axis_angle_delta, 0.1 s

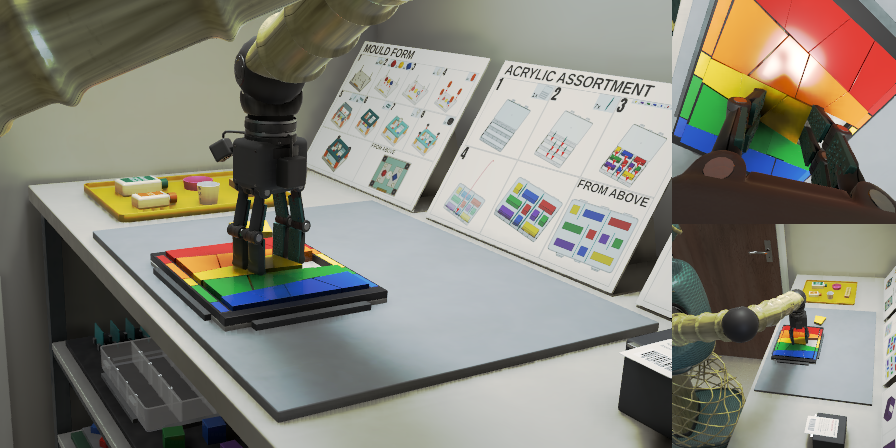R 634 -91 902, 0 0 -100, 100 6 0, 54. Base. Camera -28 -915 1236, 66 70 -27, 73 -68 3

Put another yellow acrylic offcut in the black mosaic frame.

position: 0.0 0.0 0.0; gripper: 6.9
base: 0.0 0.0 0.0
